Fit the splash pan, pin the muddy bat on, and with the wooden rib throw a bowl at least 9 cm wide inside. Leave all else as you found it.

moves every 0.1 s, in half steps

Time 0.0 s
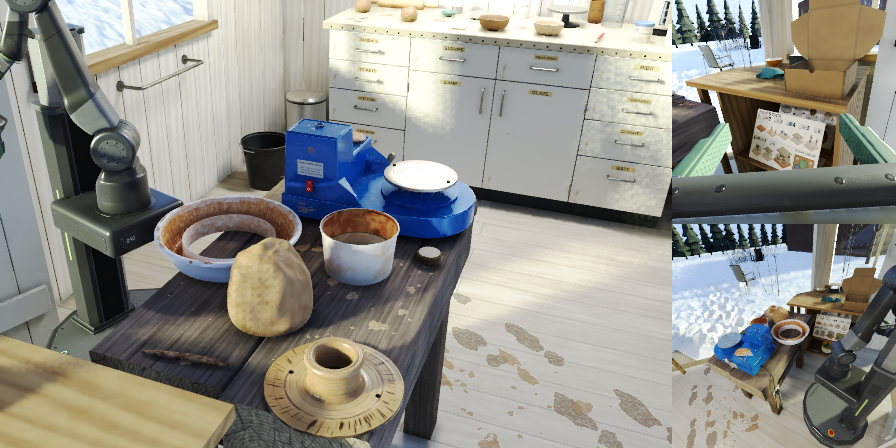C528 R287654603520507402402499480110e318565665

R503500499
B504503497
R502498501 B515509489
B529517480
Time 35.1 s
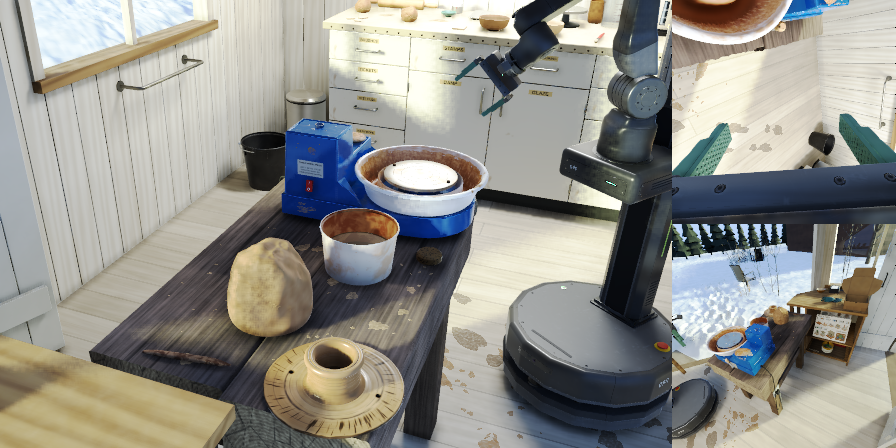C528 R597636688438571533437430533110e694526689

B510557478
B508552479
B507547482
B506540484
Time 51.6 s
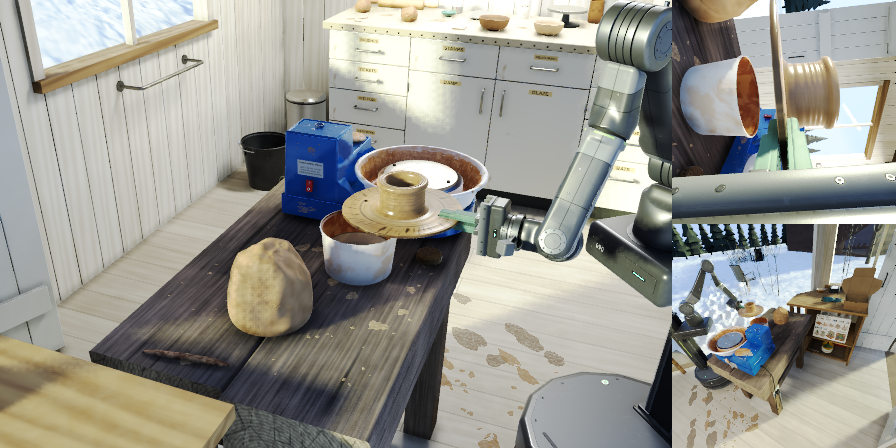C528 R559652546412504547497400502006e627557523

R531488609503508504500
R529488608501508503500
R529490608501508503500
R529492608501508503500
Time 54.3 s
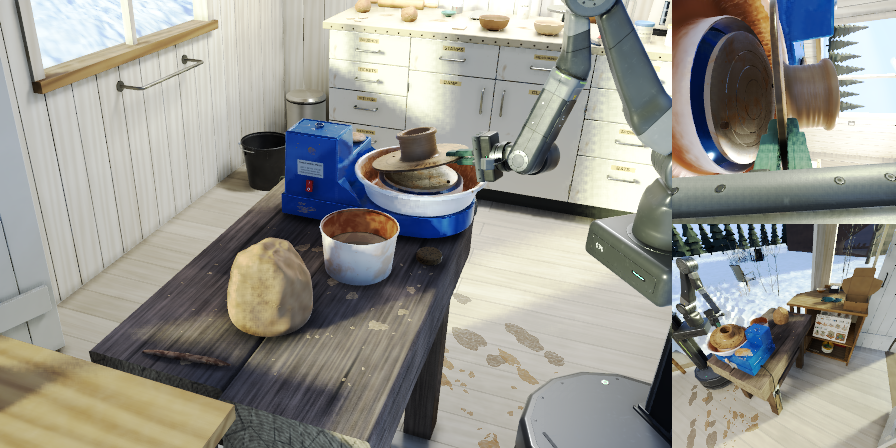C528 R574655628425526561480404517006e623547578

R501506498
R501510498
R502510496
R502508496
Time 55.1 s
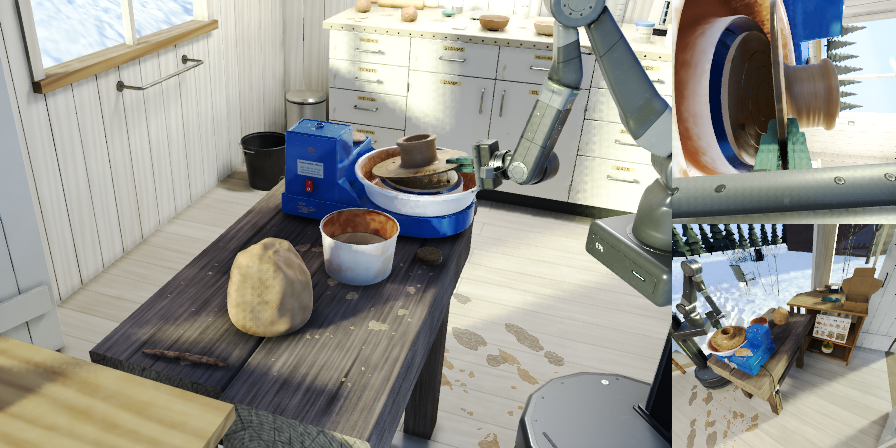C528 R574659627425525561481403517006e617552578

R507496495
R507496495
R507496495
hold
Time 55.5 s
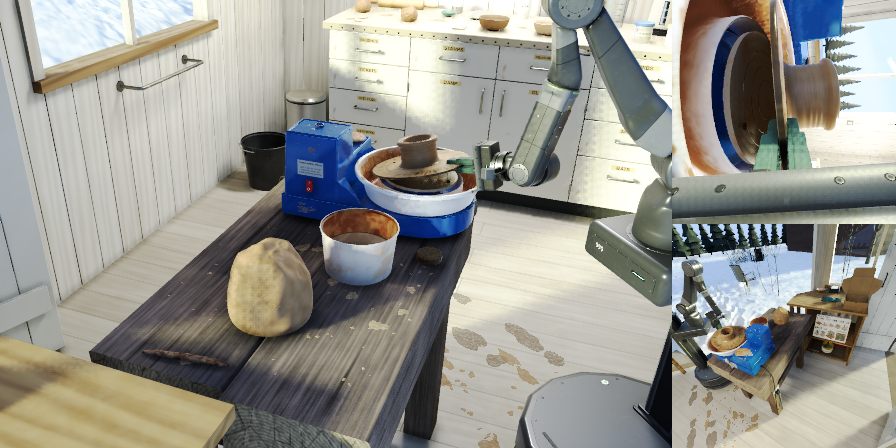C528 R574660627425525562481403516006e617552578

hold
R505494498
R503494499
hold
hold
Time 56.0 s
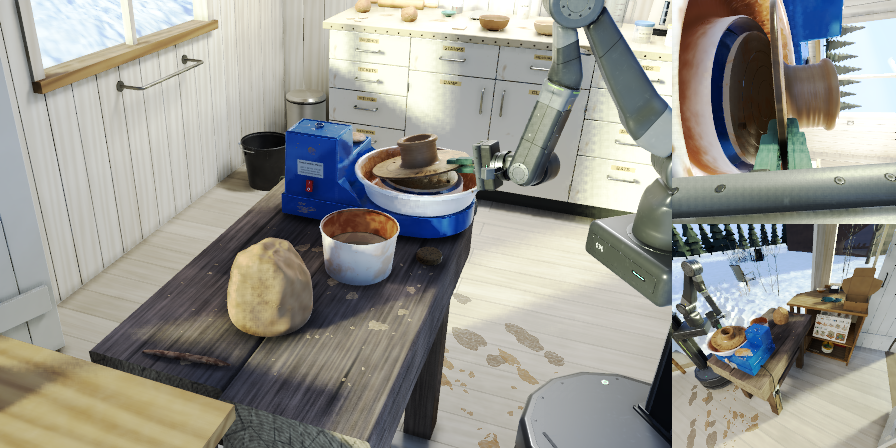C528 R574660627425525561481403516006e617552578

R503498499499498497513
hold
R503500499
hold
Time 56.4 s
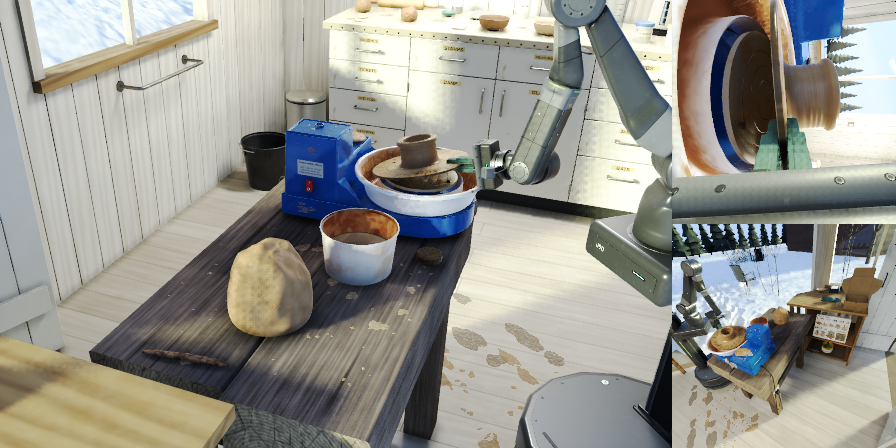C528 R574659627425525561480403516009e617552578

hold
hold
hold
hold
R506500497497500494504
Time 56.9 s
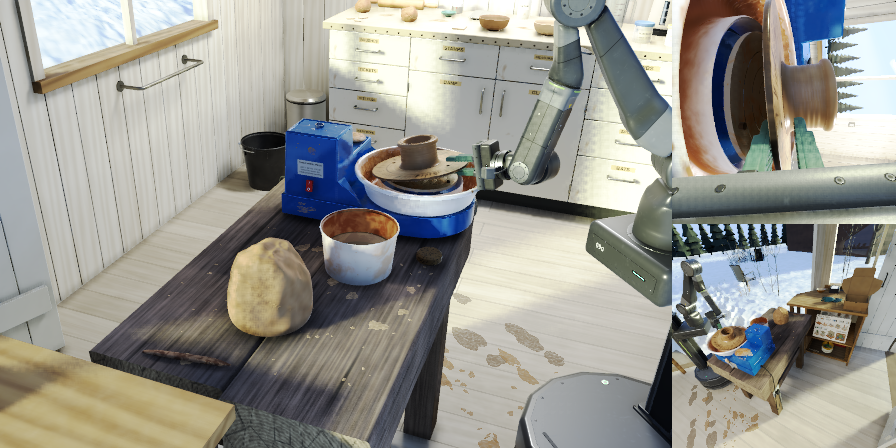C528 R574660627425526561480403516019e617552578

R513506493490500488508
R515508492484502483500
R514510494483500480513
R510512494482500479500
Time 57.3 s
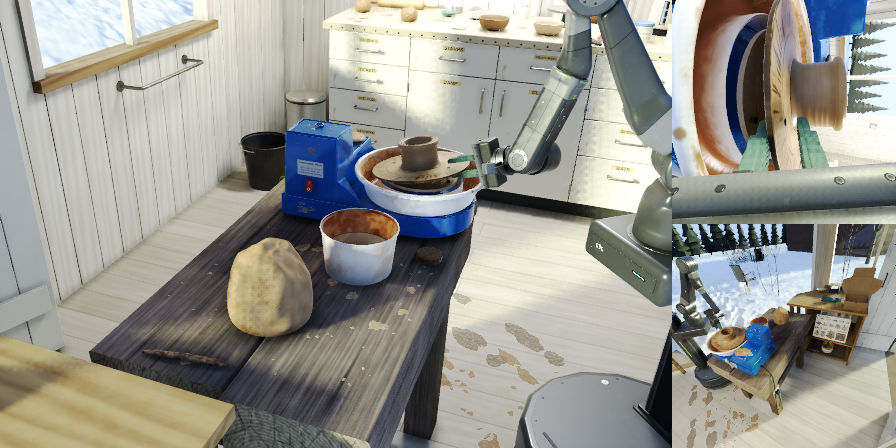C528 R576662626429540558469408525033e625546578

R509512496483500477506
R506510497483500477500
R505508496482500479504
R504504497484500483500
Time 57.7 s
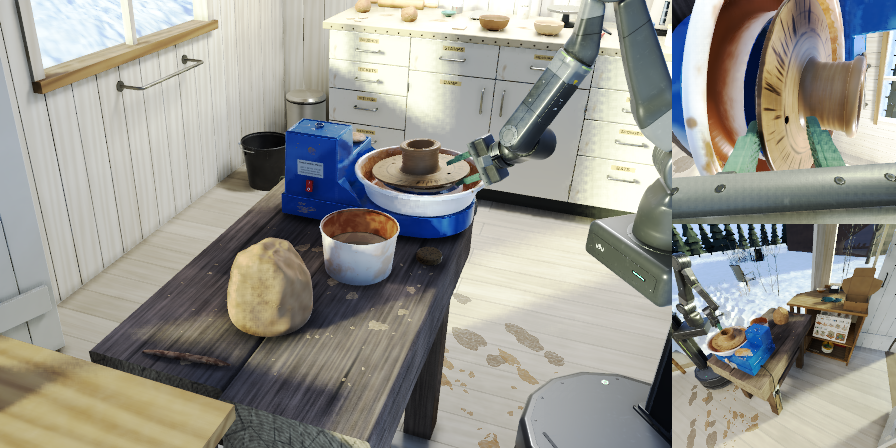C528 R577665625437558552455419537044e634540580

R503502499488500485500
R501500498493500492500
hold
hold
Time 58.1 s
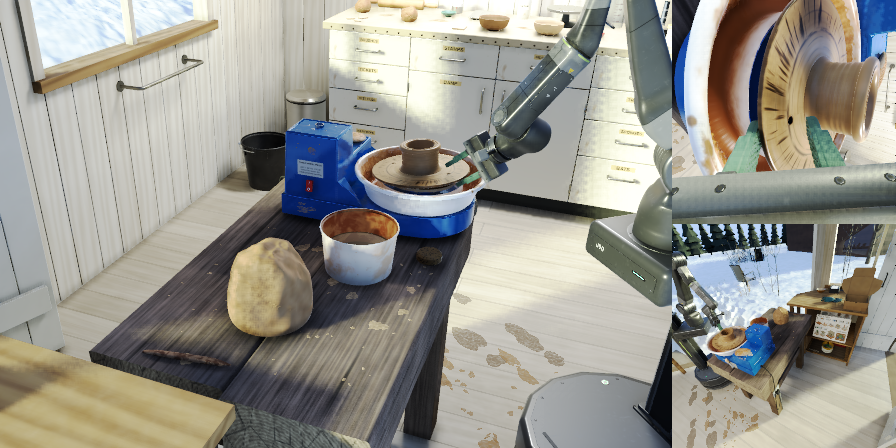C528 R577666625441565548449424541044e638538582

R502498501500500500500
hold
hold
R501498498
R500500496498500499500
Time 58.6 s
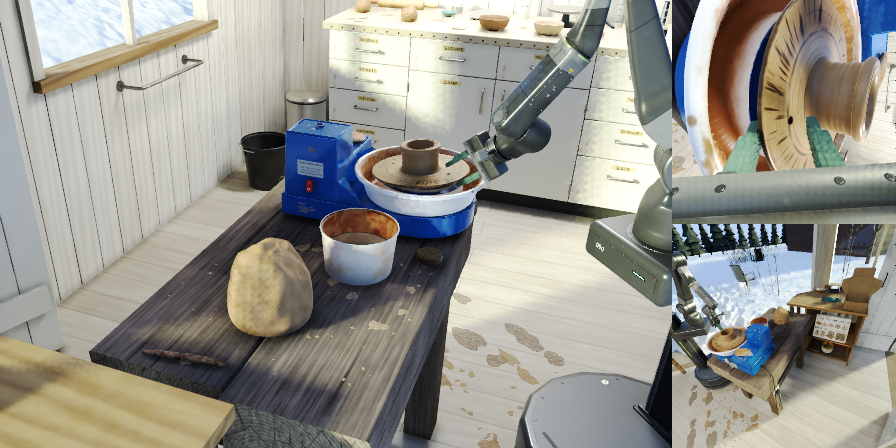C528 R577666625442566548449425541044e638538582

R502504496496500495500
R504508497493500492500
R506508497492500489500
R505506496491500491500
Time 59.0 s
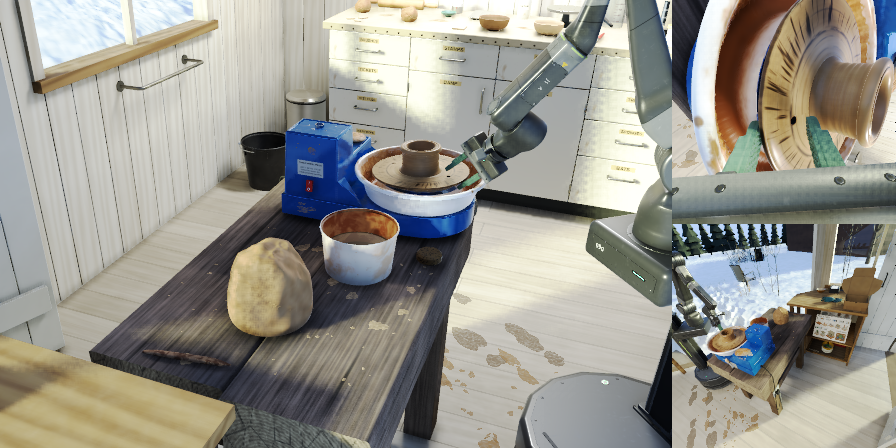C528 R578668624446572545444430545044e639537584

R502502496494500495500
hold
hold
hold
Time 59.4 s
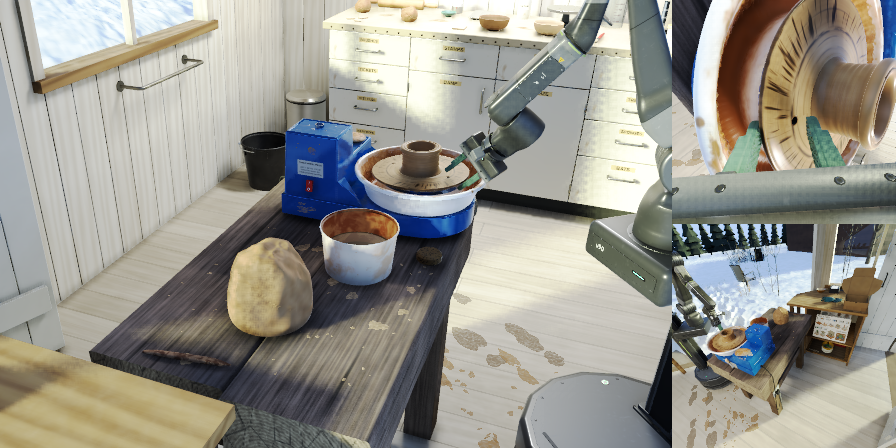C528 R578668624447573543443432546044e641537586

R508504497496500495500
R509506496493500492500
R507500495493500492500
R506490492495500493500
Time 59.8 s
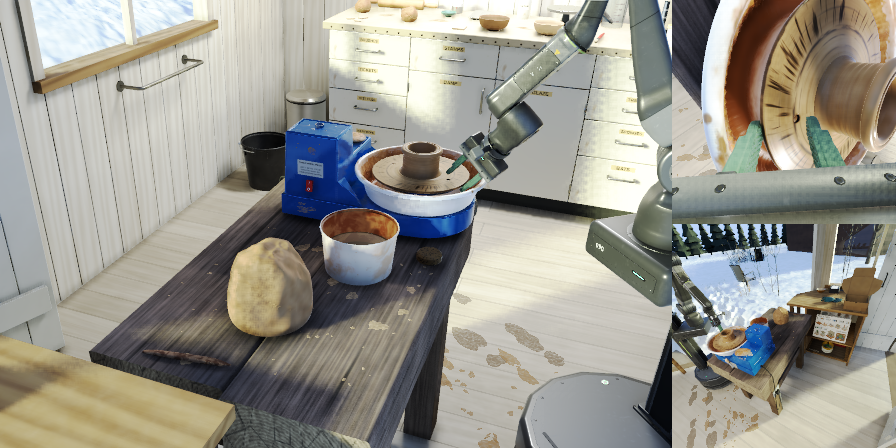C528 R579669623452578540440437549044e642536589

R509482491
R512476490
R515468488501498503500
R519462485
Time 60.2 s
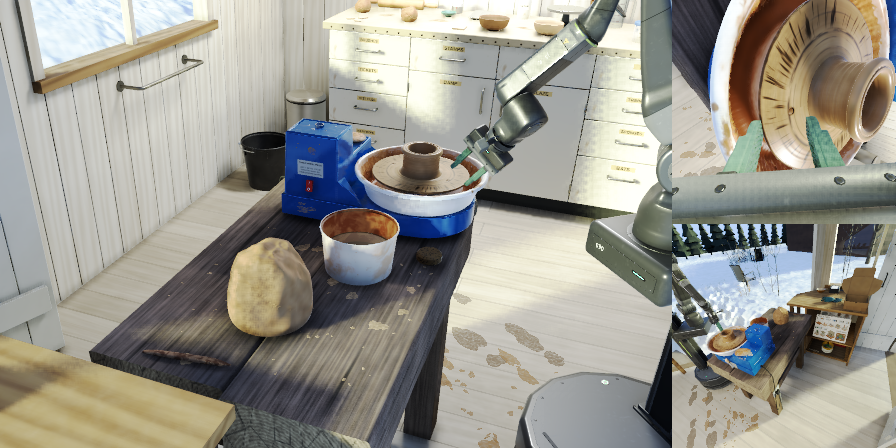C528 R581663621452578539439438549044e649533588

R524452481503500506500
R527444478505500507500
R522450480504500505500
R515466488503500504500
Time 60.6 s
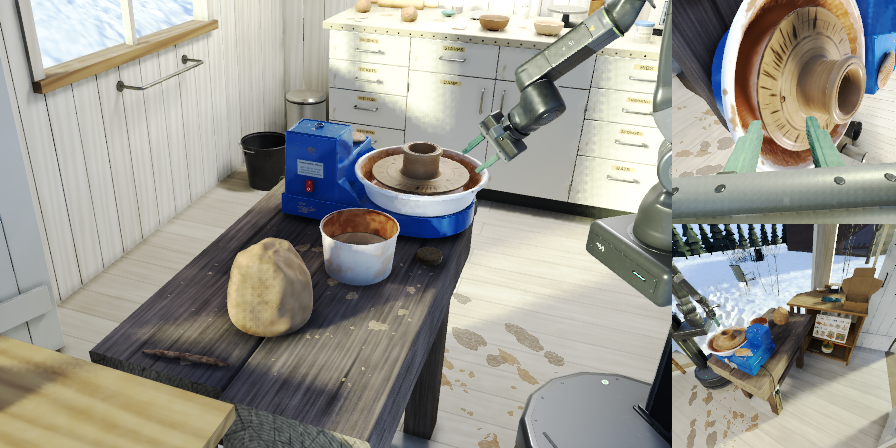C528 R586653617449575542442434547044e662528582

R507484495
hold
R501500498
hold
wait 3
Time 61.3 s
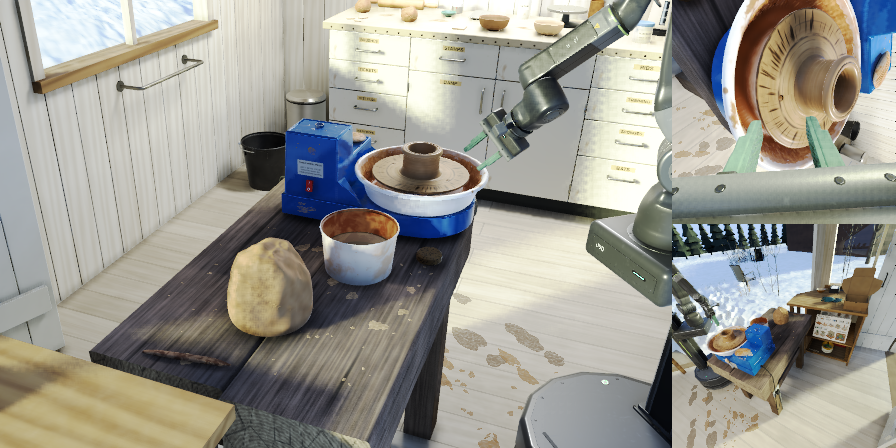C528 R587652617448575542442433547044e665527581

R501502498
hold
hold
hold
B499497500
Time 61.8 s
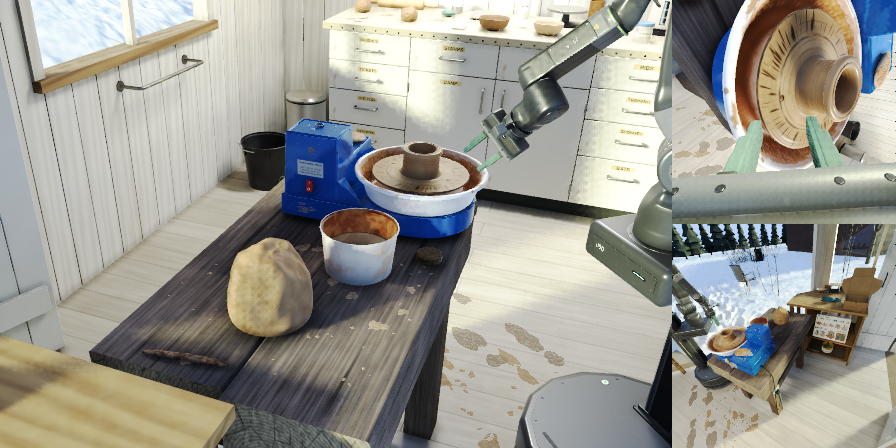C528 R586652617448575542442433547044e664527581

B497489498
B495477497
R500500504 B492464495
B489454494
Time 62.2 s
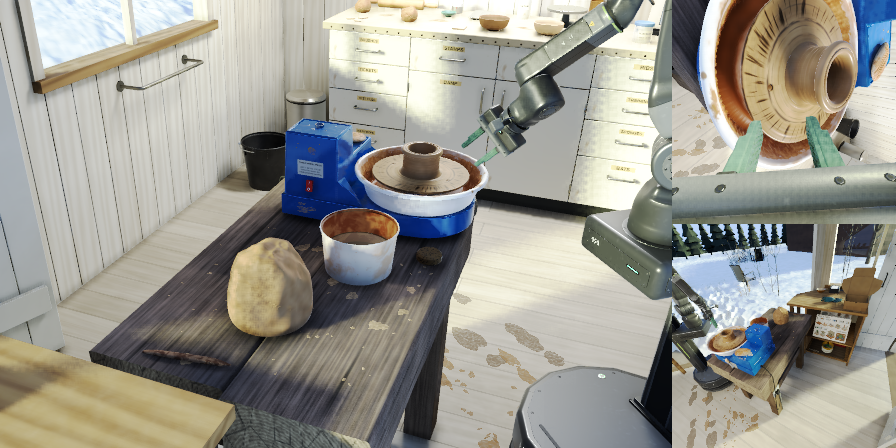C528 R586652626448574543443433547044e664527590

B487446493
B486441492
B486438492
B486438492
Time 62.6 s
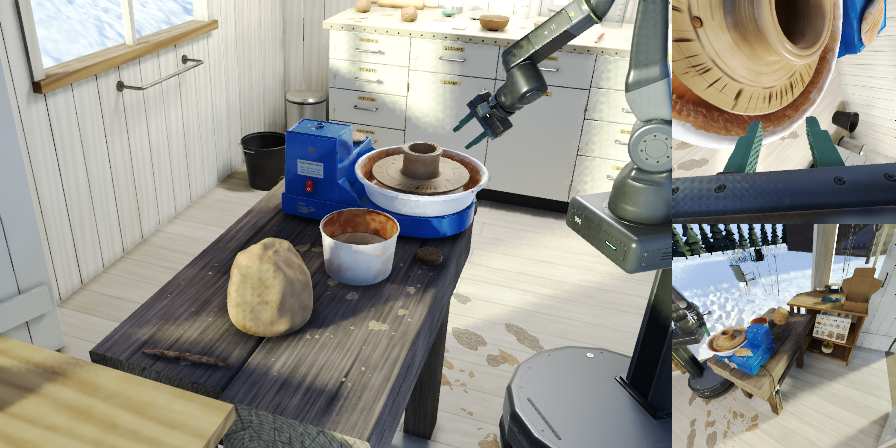C528 R585652656449575544444433549044e662527617

B486440492
B487445492
B488453493
B491462495
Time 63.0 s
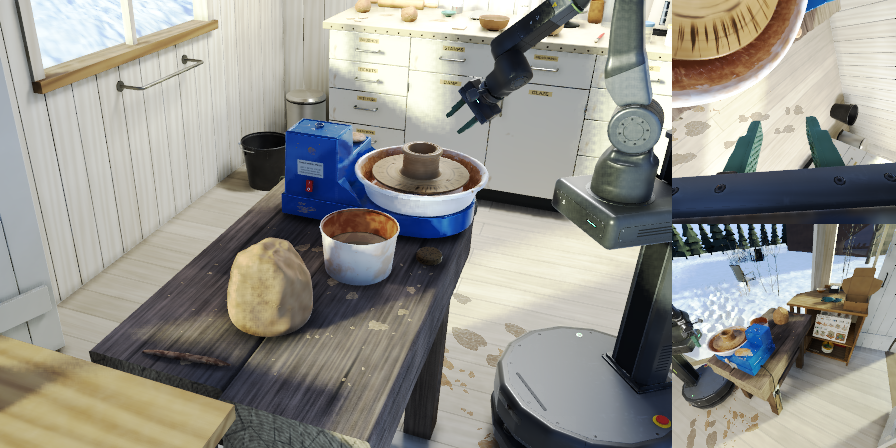C528 R585652683451575544445433550044e660527643

B494473497
B497485498
hold
hold
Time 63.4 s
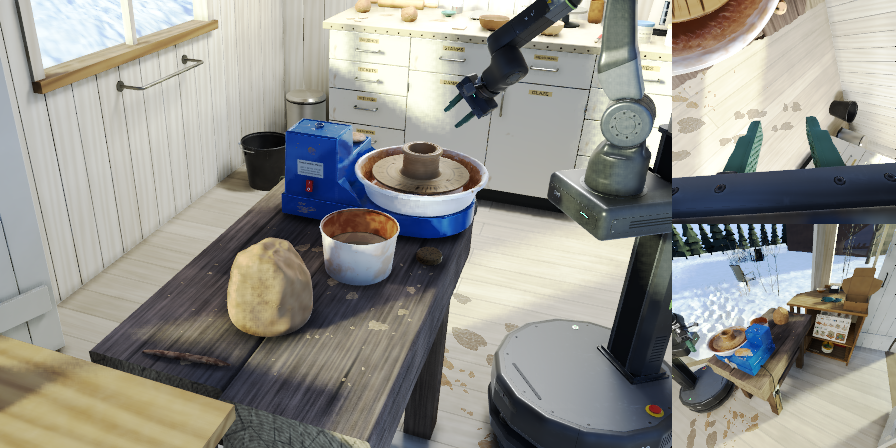C528 R585652692451575545445433551044e660527651

hold
hold
hold
hold
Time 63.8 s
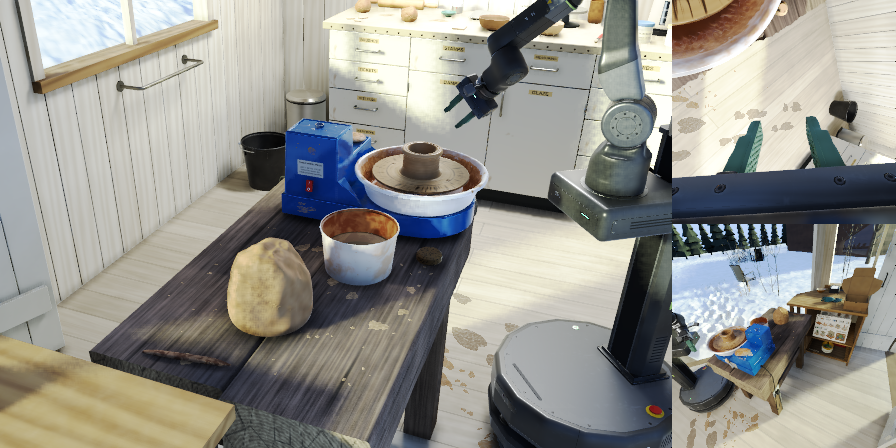C528 R585652691451575545445433550044e660527651

hold
R488496501500498504500
R473492504498496508500
R448486509496492516500
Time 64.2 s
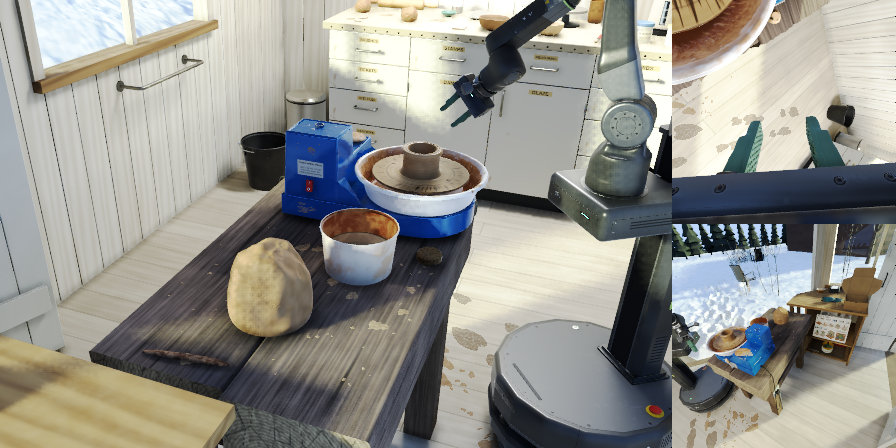C528 R580651692447573543447432550044e659528651

R430480513497490523500
R434482510495490522500
R445484505495490518500
R454484505496490516500
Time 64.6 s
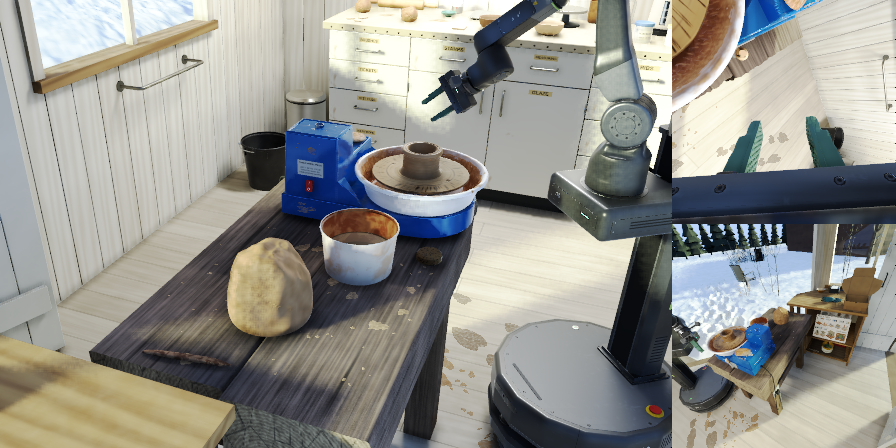C528 R567648694433565536454426549044e654530655

R454482505494490515500
R446480503492488516500
R422476502486478522500
R403474496480470526500
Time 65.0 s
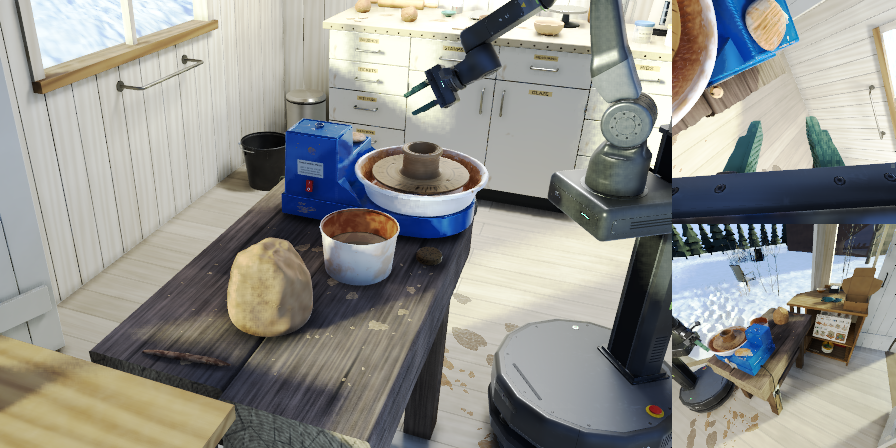C528 R552643695421557521458424549044e649532658

R406478494473464522500
R421484490469462516500
R441494487468462506500
R460506486468462497500
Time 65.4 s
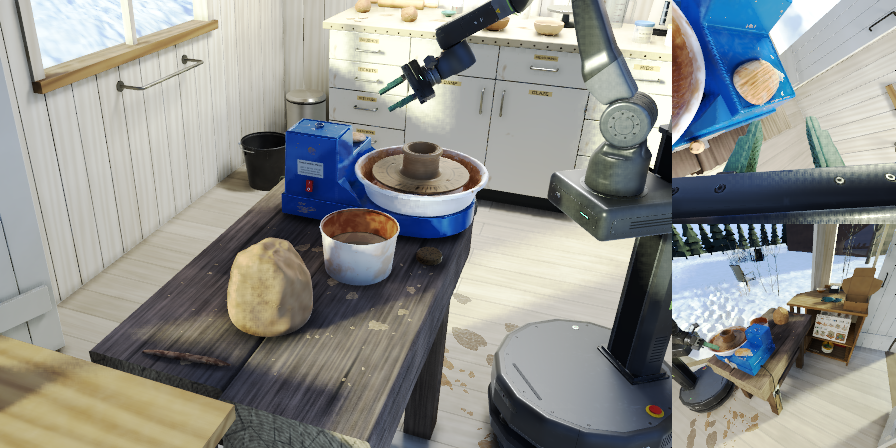C528 R536641693415551485450432554044e638538666

R481514490470462489500
R497522496469466482500
R514526503472470472500
R526530511476472465500
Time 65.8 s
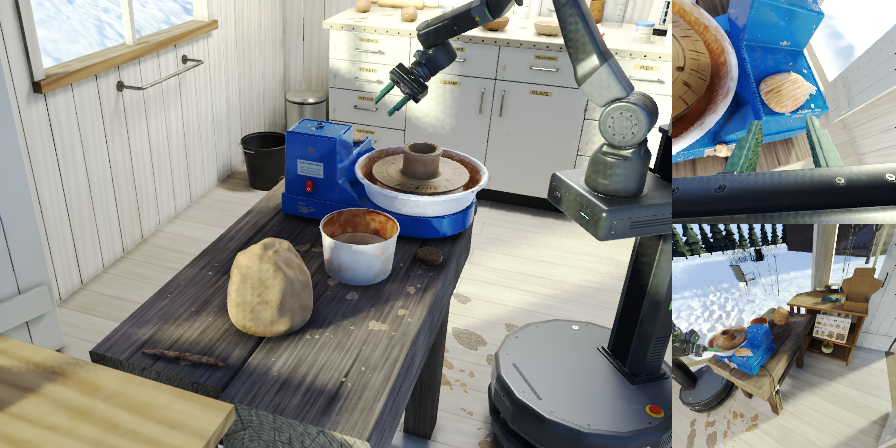C528 R536647693432558454427455551044e629547675

R536532517479476462500
R544534523483480459497
R551530531487484457500
R549526532488486458490
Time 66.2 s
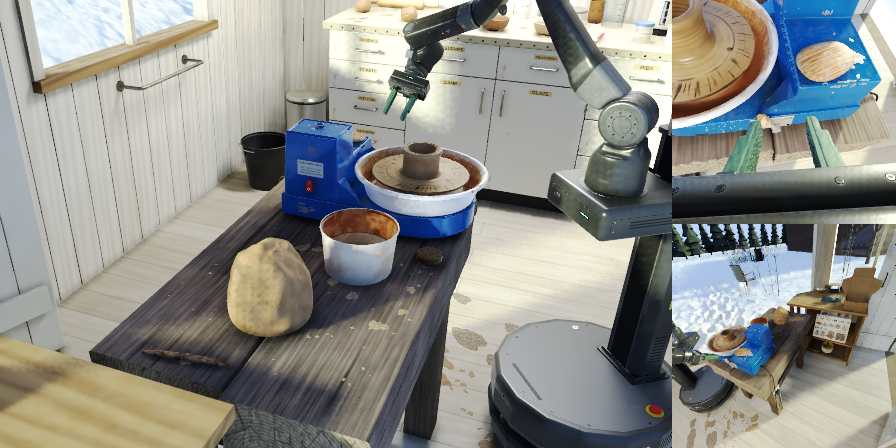C528 R545654700460568438411487544036e623555683

R537518524493492467500
R524510515497496480500
R513502505500498491500
hold
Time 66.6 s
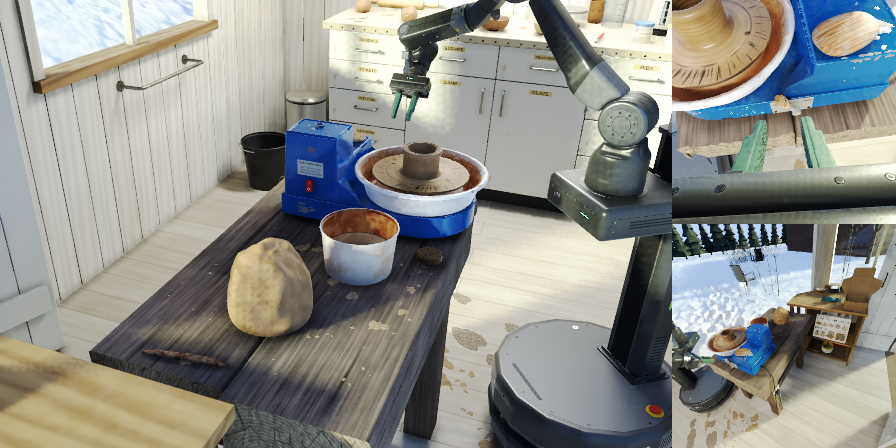C528 R550656703471571435409501541034e620559686

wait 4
R504496497
hold
hold
hold
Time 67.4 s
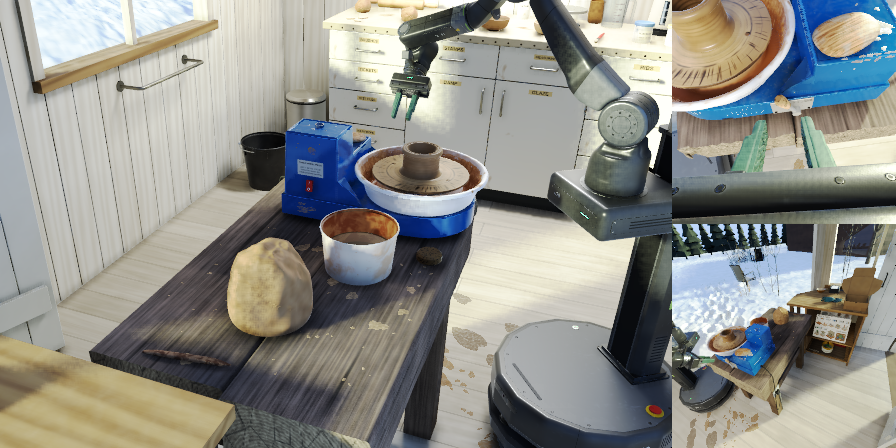C528 R550656702471571436409500541034e620559686

R499510493
R498524483
R493542471
R488556462
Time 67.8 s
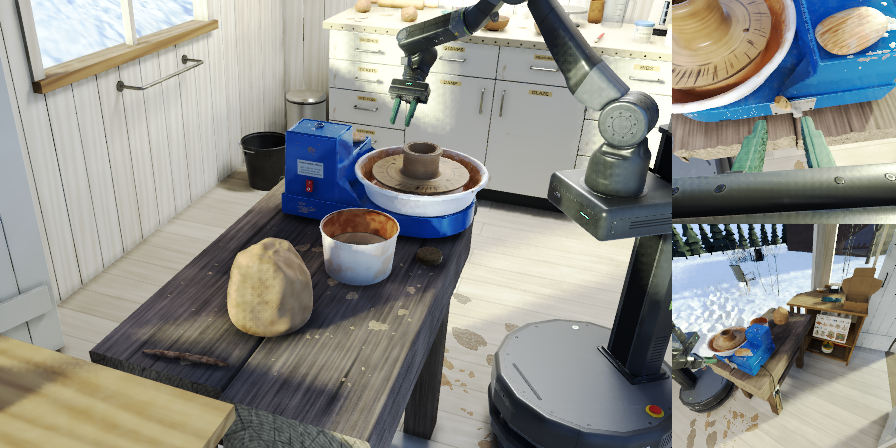C528 R549661699471571436409500541034e618561685

R487564457
R487562457500502500500
R488552462
R490542468
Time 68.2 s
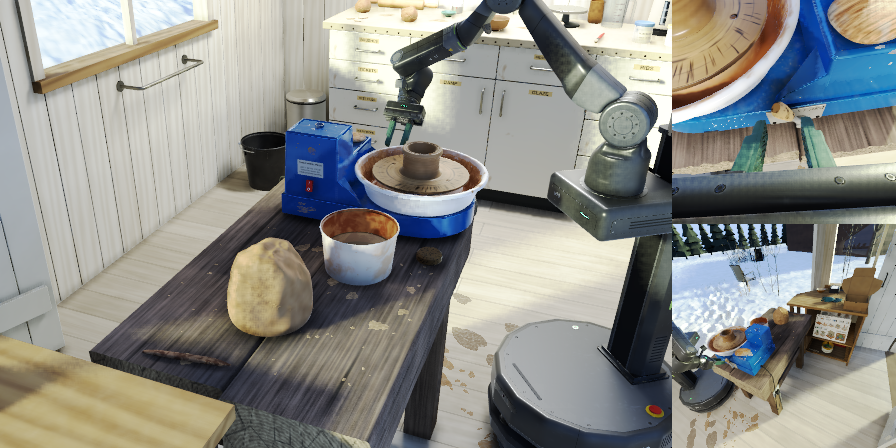C528 R545675691471571436409500541034e612566684

R489538469
R488534471
R483520484
R479504498
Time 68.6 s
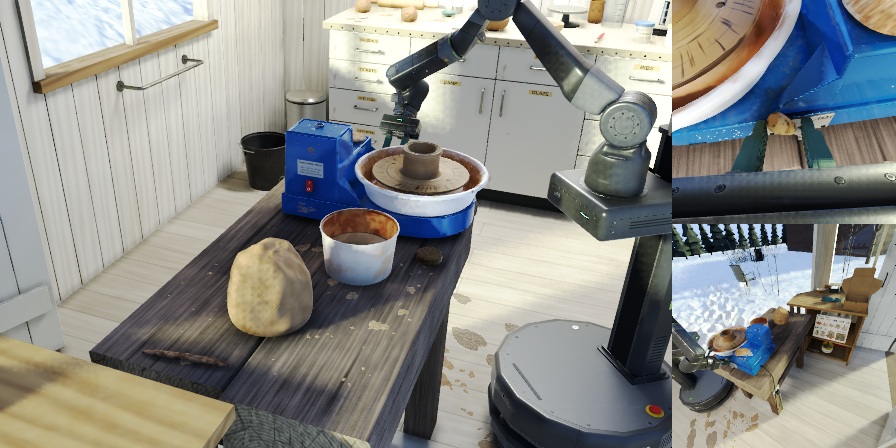C528 R542682685471571436409501541035e607570683

R472494506
R466496509
R468498510
R470500509
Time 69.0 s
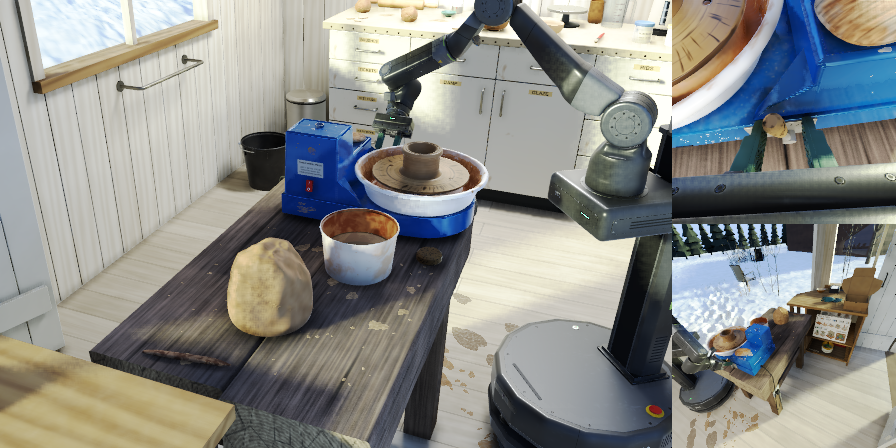C528 R537681687472571435409501541035e605573683

R481500506501502503500
hold
R495500502
hold
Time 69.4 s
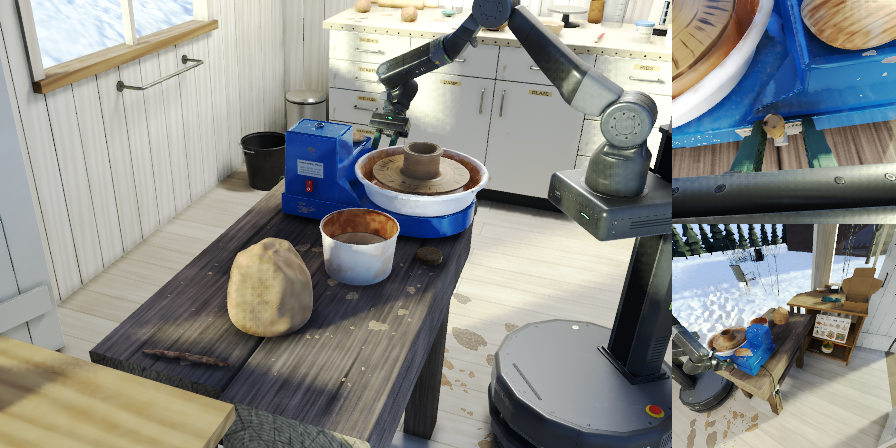C528 R535681687471570435409501541035e605574683

hold
R499492506
R503482515
R510462528
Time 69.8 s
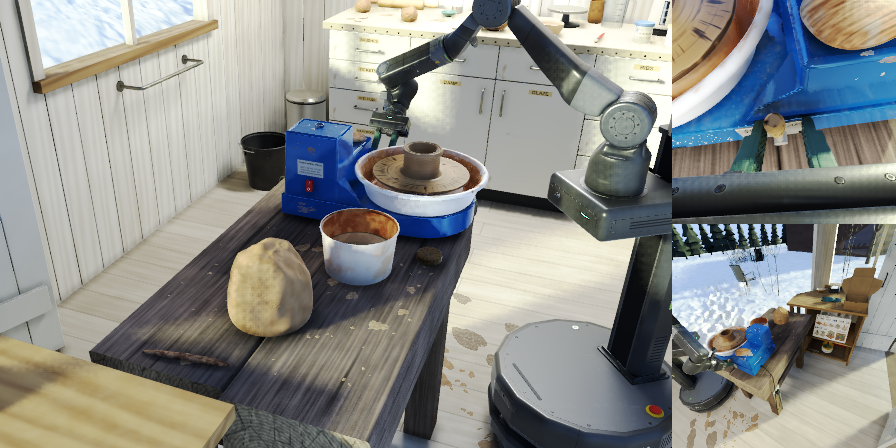C528 R535680688471571435409501541035e605574683

R517446536502502501503
R519438537499510502500
R517440527498518504518
R511444513497530505500
